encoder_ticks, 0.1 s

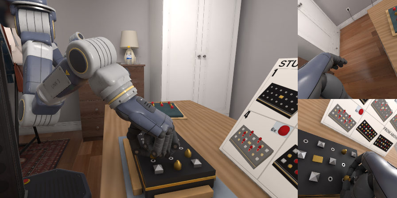R joints 92 36 -22 83 30 -82 -23, 278 -685 55, 0 0 -100, 75 -66 0, 3, tips 18 34 106, 18 60 107, 7 44 64, -10 43 57, -22 41 52. L joints -58 59 65 134 -44 -108 -47, 401 175 194, 0 -1 -100, -100 0 0, 96, tips 15 12 123, 21 -106 124, 4 -106 125, -13 -107 122, -28 -104 102. Torso joints 454. Base. Camera 108 -942 248, 51 83 -21, 85 -52 0
3091,2457,1802,2993,2387,1119,1781,3,18,34,106,18,60,107,7,44,64,-10,43,57,-22,41,52,1384,2715,2786,3578,1542,818,1510,96,15,12,123,21,-106,124,4,-106,125,-13,-107,122,-28,-104,102,454,0,0,2048

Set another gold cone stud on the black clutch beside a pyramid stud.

3091,2449,1802,2990,2385,1129,1777,0,18,37,104,19,56,105,7,44,64,-10,43,57,-21,41,52,1384,2715,2786,3578,1542,818,1510,96,15,12,123,21,-106,124,4,-106,125,-13,-107,122,-28,-104,102,454,0,0,2048
